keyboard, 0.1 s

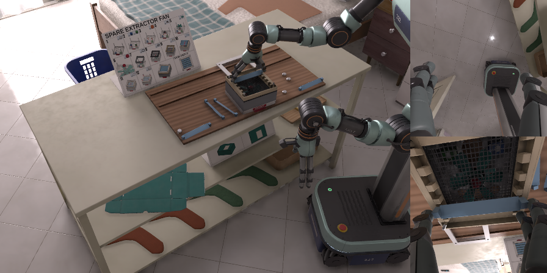R 170 1082 1444, -9 98 19, -93 -1 -37, 126, tips 0 -79 144, 12 79 144, -12 69 148. L 293 1022 859, 0 100 0, -5 0 100, 126, tips 0 75 145, 12 -74 147, -12 -74 147. Base. Camera 1214, -1 71 70, 100 2 0

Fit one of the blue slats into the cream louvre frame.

R> f1 j1 x5
